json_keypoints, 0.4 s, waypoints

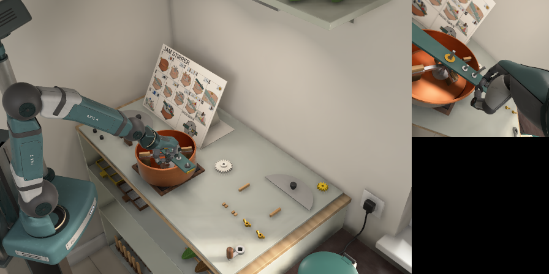R 354 333 158, 1 0 -100, 68 73 0, 8, tips 18 31 107, 18 61 108, 6 45 62. Base. Camera 836 -791 1270, -22 74 -64, 96 26 -4
{"arm": {"points": [353.2, 333.2, 277.7, 344.6, 322.8, 157.7, 363.4, 343.1, 157.7], "thumb": [17.9, 30.6, 106.9], "index": [18.0, 61.4, 108.1], "middle": [6.5, 45.0, 62.4]}, "base": [0.0, 0.0, 0.000]}

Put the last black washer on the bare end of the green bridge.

{"arm": {"points": [251.6, 451.5, 282.5, 247.2, 443.0, 162.5, 255.6, 461.2, 162.5], "thumb": [17.5, 34.9, 104.5], "index": [19.0, 55.4, 105.1], "middle": [6.5, 45.0, 62.2]}}
